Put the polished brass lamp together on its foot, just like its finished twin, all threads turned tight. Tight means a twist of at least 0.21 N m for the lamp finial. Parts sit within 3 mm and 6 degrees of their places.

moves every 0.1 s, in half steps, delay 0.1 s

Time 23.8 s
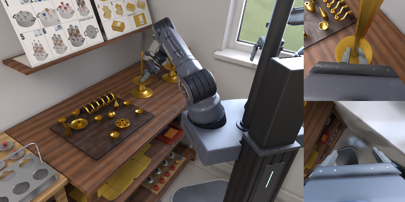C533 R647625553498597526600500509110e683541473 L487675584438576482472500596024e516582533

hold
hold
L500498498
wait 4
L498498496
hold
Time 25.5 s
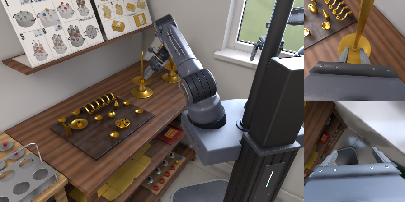C533 R647625554498597526600500509110e683541473 L494669584437576485476500597036e519575531

L532496441500542498500
L515500425500542498500e479442448
L490502413500530500500e473452445
L467504404500516500500
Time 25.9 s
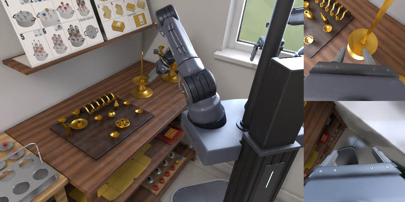C533 R647625553498597526600500509110e683540473 L500669571436577504506500600055e515563520

L447508400500502500500
L436510397500490500500
L429510401500482500500
L425510402498478500500
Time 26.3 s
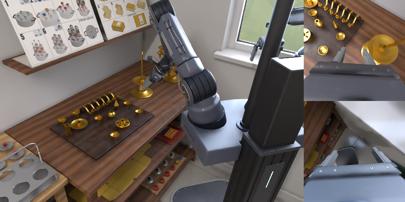C533 R647625553498597526600500509110e683541473 L488670550436577504506499600055e509558510

L421512402498474500500
L419514404500472500500
L419516408500474500500
L420520412500476500500
